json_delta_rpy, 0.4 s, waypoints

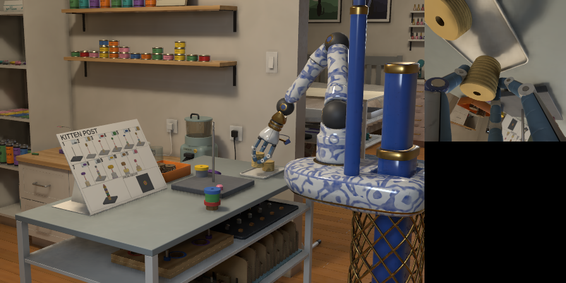R 456 -124 78, 40 18 -90, -41 91 -1, 35, tips 0 -56 150, 9 6 147, -8 6 147. Base. Camera -749 2000 620, 55 -81 -19, -83 -56 0

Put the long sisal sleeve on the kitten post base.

{"arm": {"position": {"x": 18.6, "y": 101.3, "z": 126.2}, "rotation": {"roll": 0.4, "pitch": -0.2, "yaw": -4.5}, "grip": 0.15, "thumb": {"thumb_x": 0.0, "thumb_y": 6.5, "thumb_z": 0.1}, "index": {"index_x": -0.8, "index_y": -3.8, "index_z": -1.1}, "middle": {"middle_x": 1.4, "middle_y": -4.6, "middle_z": -1.6}}, "base": {"forward": 0.1, "left": 0.1, "turn_left": 0.0}}
